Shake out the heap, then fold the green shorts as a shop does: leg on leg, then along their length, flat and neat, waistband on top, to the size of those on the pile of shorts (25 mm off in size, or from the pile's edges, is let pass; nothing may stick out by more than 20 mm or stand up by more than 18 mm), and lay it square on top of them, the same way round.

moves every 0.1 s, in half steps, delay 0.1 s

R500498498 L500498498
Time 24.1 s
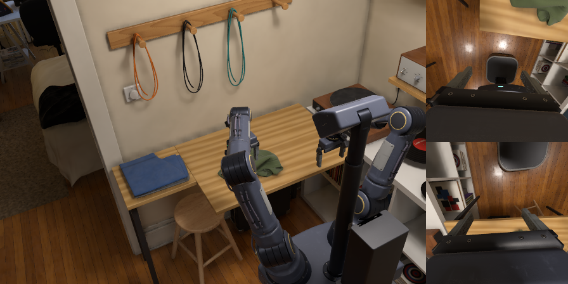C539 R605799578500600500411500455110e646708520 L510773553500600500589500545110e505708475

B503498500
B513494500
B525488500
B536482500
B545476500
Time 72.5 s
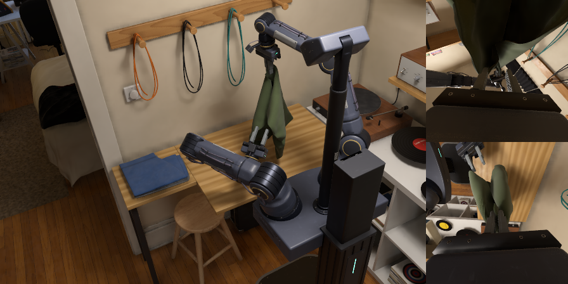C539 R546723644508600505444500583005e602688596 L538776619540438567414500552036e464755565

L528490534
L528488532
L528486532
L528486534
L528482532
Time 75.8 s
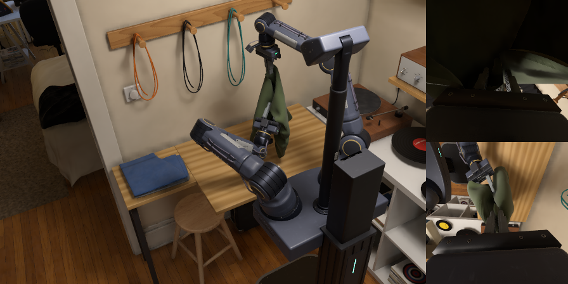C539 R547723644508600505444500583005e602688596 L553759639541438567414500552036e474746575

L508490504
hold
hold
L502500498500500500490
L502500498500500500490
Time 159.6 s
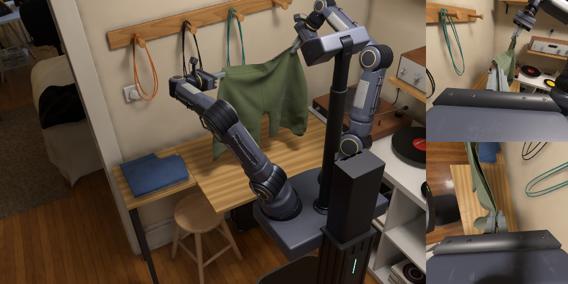C539 R571705656448585513471469590003e636682583 L496705618573518566567500426003e494686513

hold
hold
hold
hold
hold
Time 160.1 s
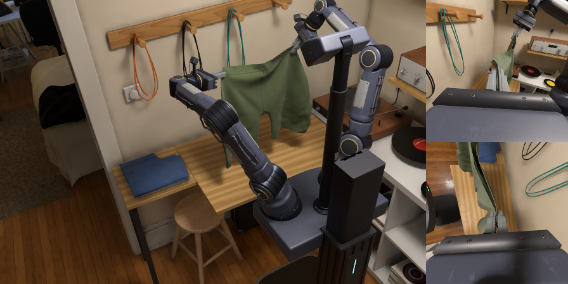C539 R571705656448585513471469590003e636682583 L497705618573518566567500426003e494686513

hold
hold
hold
hold
hold
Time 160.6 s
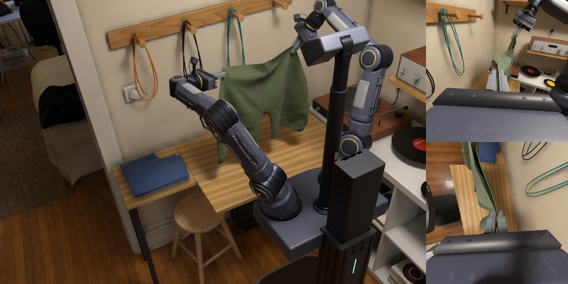C539 R571705656448585513471469590003e636682583 L497705618573518566567500426003e494686513

hold
hold
hold
hold
R504504500 L498506496
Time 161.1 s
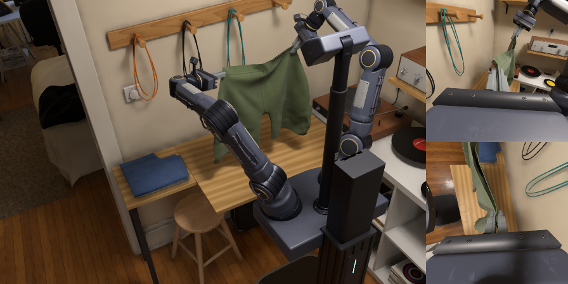C539 R571705656448585513471469590003e636682583 L497705618573518566567500426003e494686513

R506512500 L494512494
R508516502 L494516494
R506514500 L496514494
R506508498 L498508496
R504502498
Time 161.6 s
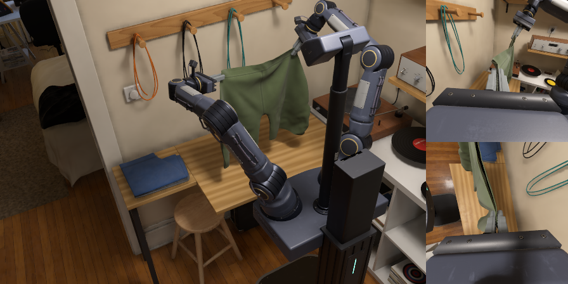C539 R572709657448584513471469590003e637682582 L495709618573518566567500426003e493687513

hold
hold
hold
hold
hold
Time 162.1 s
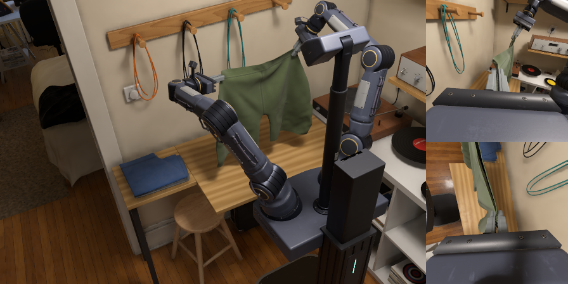C539 R573709657448585513471469590003e637682582 L495709618573518566567500426003e493687513

R502496498
hold
hold
hold
hold
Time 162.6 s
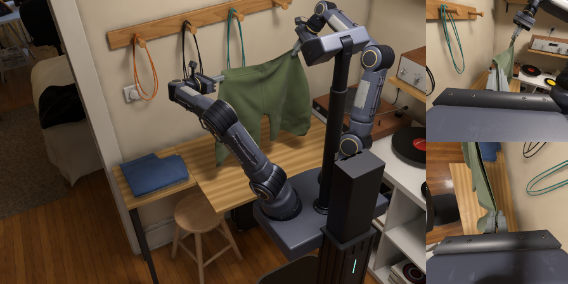C539 R573709657448585513471469590003e637682582 L495709618573518566567500426003e493687513

hold
hold
hold
hold
hold
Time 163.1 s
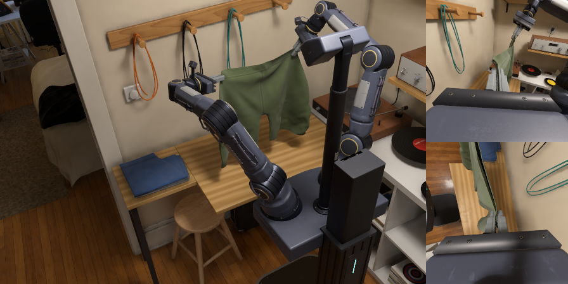C539 R573709657448585513471469590003e637682582 L495709618573518566567500426003e493687513

hold
hold
hold
hold
hold
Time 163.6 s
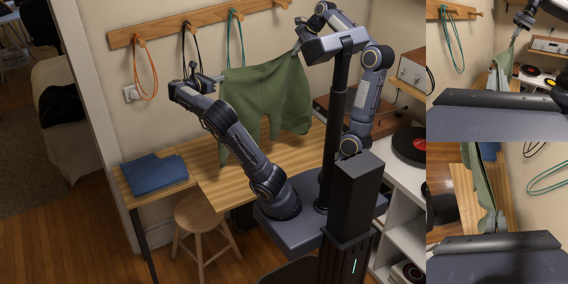C539 R573709657448585513471469590003e637682582 L495709618573518566567500426003e493687513

hold
hold
hold
hold
hold
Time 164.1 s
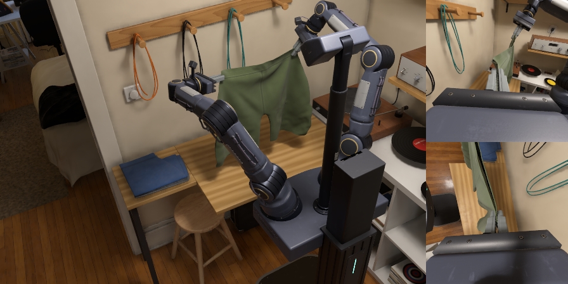C539 R573709657448585513471469590003e637682582 L495709618573518566567500426003e493687513

hold
hold
hold
hold
hold
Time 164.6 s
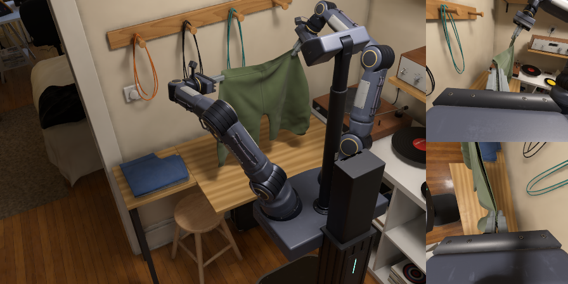C539 R573709657448585513471469590003e637682582 L495709618573518566567500426003e493687513

hold
hold
hold
hold
hold
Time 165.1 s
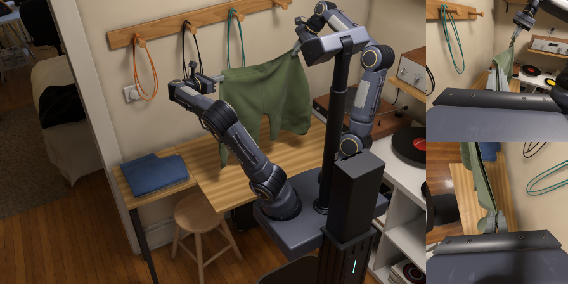C539 R573709657448585513471469590003e637682582 L495709618573518566567500426003e493687513

hold
hold
hold
hold
hold
hold
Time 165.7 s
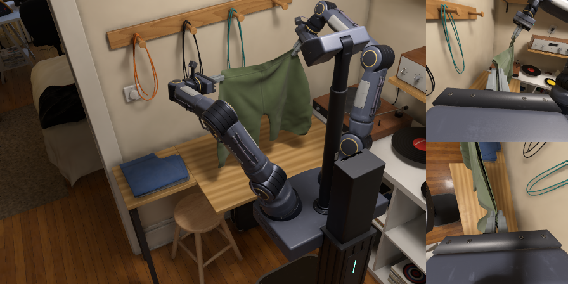C539 R573709657448585513471469590003e637682582 L495709618573518566567500426003e493687513

hold
hold
hold
hold
hold
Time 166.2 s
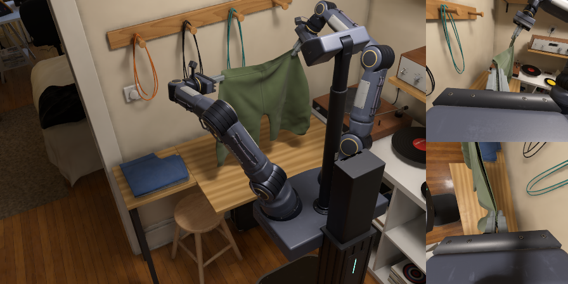C539 R573709657448585513471469590003e637682582 L495709618573518566567500426003e493687513

hold
hold
hold
hold
hold
hold
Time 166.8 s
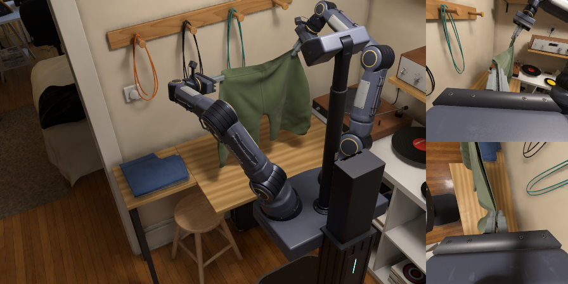C539 R573709657448585513471469590003e637682582 L495709618573518566567500426003e493687513

hold
hold
R506498498 L498500496
R508492504 L492494498
R498466522 L484466516
R484436540 L478436536
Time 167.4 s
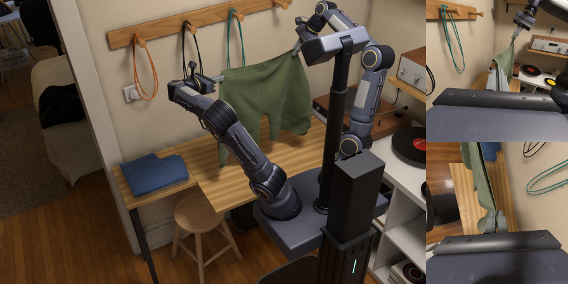C539 R573706659448584513471468590003e635682584 L494706619573518566567500426003e492687514

R476424550 L476424548
R482444536 L482444534
R494474512502500500500
R510514482 L508516482
R522550462 L518550462
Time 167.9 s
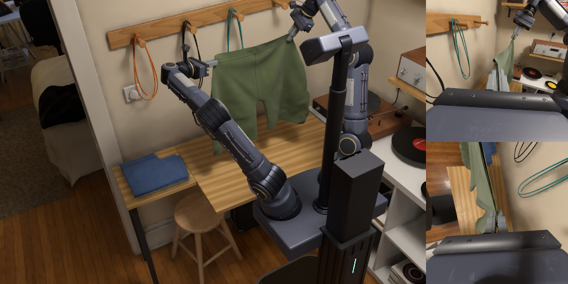C539 R569696666449585513471469590003e626684593 L490696626573518566567500425003e489689519

R526572454 L524572452
R526580452 L524580452
R526580452 L522580454
R526578452 L522578454
R522566458 L520566458
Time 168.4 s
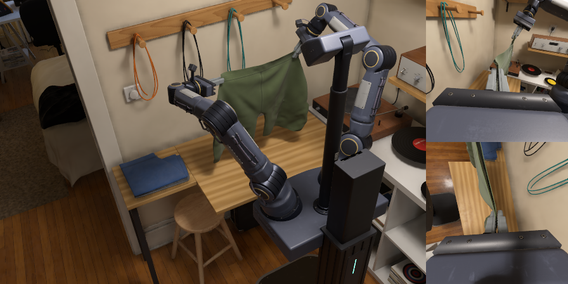C539 R575718653448584513471468590003e643682578 L496718613573517566567500426003e494686511

R512536476 L512536476
R502496500 L500496500
R490456524 L486458524
R482428538 L480428538
R478418544 L478418542
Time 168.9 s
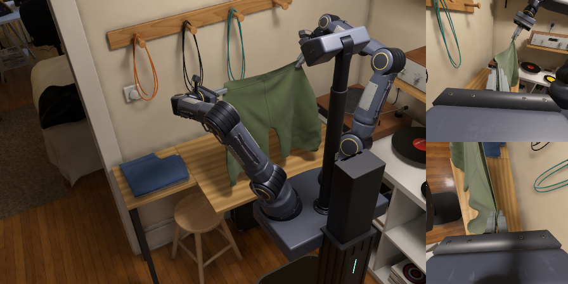C539 R575717654448585513471468590003e641682580 L496717614573518566567501426003e493687512

R478416544 L478418542
R480416544 L478418540
R480420542 L480420540
R488448526 L488446526
R498482508 L496482506
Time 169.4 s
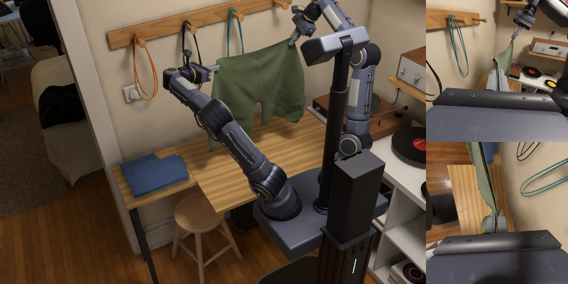C539 R569696666449585513471469590003e624685595 L490696626573518566567500425003e488690521

R512524480 L510524478
R522556460 L520558460
R526574450 L524576452
R526580450 L524582452
R526580452 L522580454
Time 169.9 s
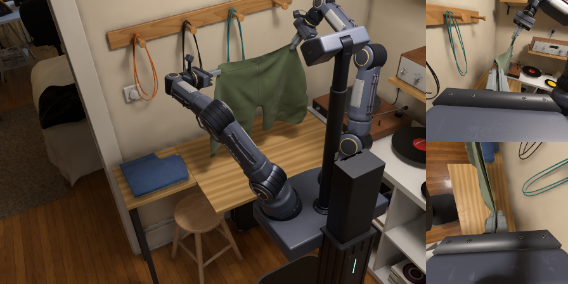C539 R573708658448585513471468590003e638682582 L494708619573517566567501426003e493687513

R526578454 L522578454
R520560462 L518560462
R512528480 L510530478
R498486504 L496488504
R486448528 L486448528
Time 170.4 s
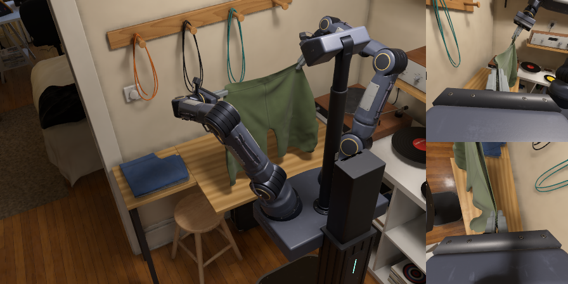C539 R577722650448585513471468590003e645682576 L498722611573517566567500426003e495686510

R480426540 L480424540
R480418544 L478418542
R480418544e430502552 L478418542
R480416544 L478416542
R480426538 L480426538
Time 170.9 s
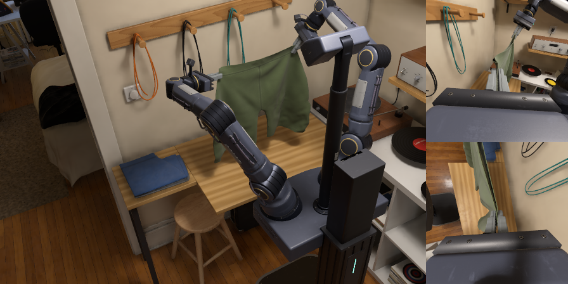C539 R571701663449585513471469590003e629683589 L491701623573518566567500425003e490689518

R490454524 L488454522
R500488504 L500490502
R514530476 L514532474
R524560458 L520562456
R528578448 L524578450
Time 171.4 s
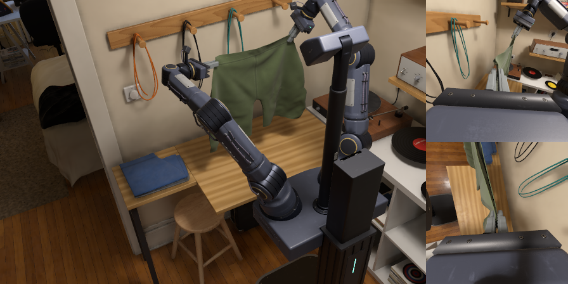C539 R570700663448585513471469590003e630682588 L491700623573518566567500426003e490688516

R526580452 L524580452
R524580454 L522578454
R524580452 L522578454
R520554464 L516556466
L508522484
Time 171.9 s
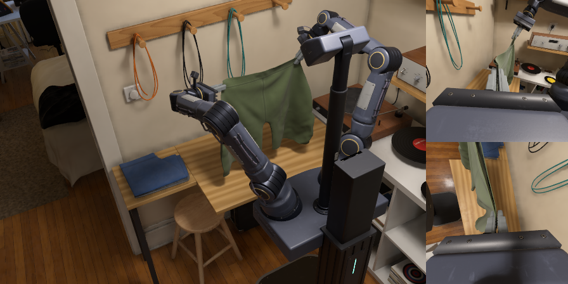C539 R576722651448585513471468590003e646682575 L497721611573517566567500426003e495686510

R494464516 L492466514
R480410542 L478410542
R480414540 L480414540
R492462516 L492462516
hold
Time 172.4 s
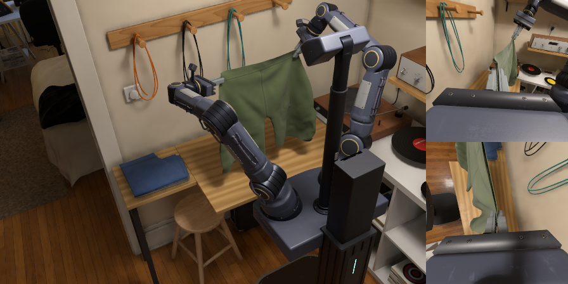C539 R573709657449585513471469590003e637682582 L494709618573518566567500426003e493687513

hold
R502498498 L500498496
hold
hold
hold
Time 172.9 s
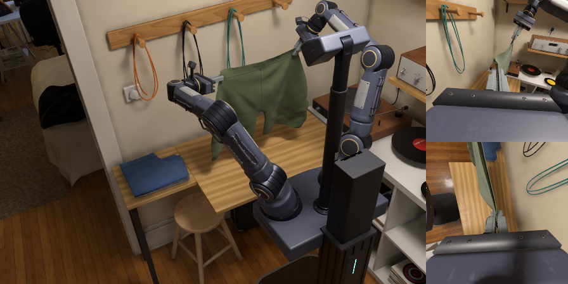C539 R573709657448585513471468590003e637682582 L494709617573518566567500426003e493687513

L502498496
hold
hold
hold
hold
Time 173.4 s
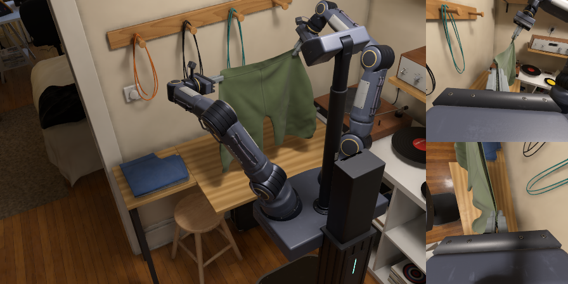C539 R574709657448585513471468590003e637682582 L494709617573518566567500426003e493687513

hold
hold
hold
hold
hold
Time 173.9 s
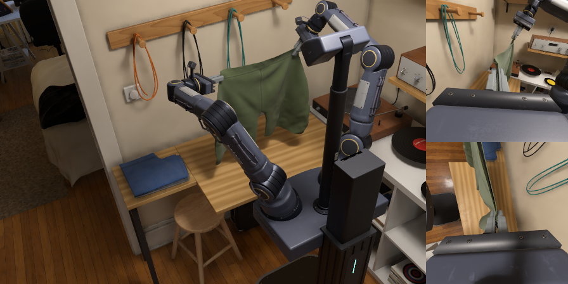C539 R573709657448585513471468590003e637682582 L494709617573518566567500426003e493687513

hold
hold
hold
hold
hold
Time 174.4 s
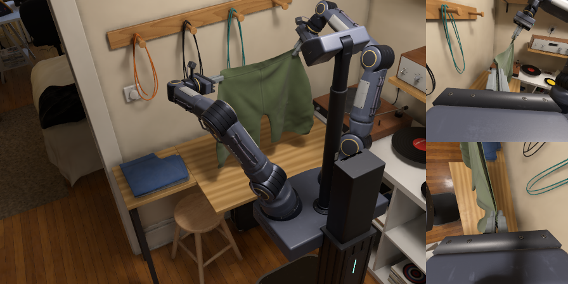C539 R574709657448585513471468590003e637682582 L494709617573518566567500426003e493687513

hold
hold
hold
hold
hold
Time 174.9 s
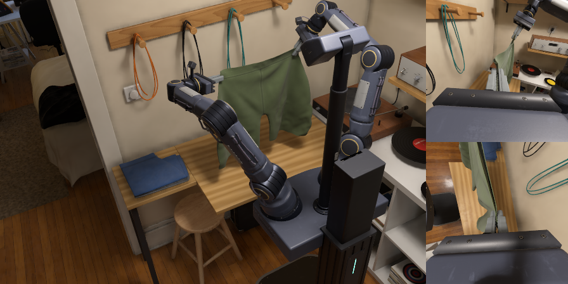C539 R574709657448585513471468590003e637682582 L494709617573518566567500426003e493687513

hold
hold
hold
hold
hold
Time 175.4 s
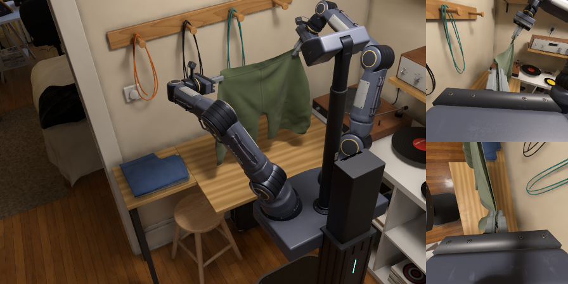C539 R574709657448585513471468590003e637682582 L494709617573518566567500426003e493687513

hold
hold
hold
hold
hold
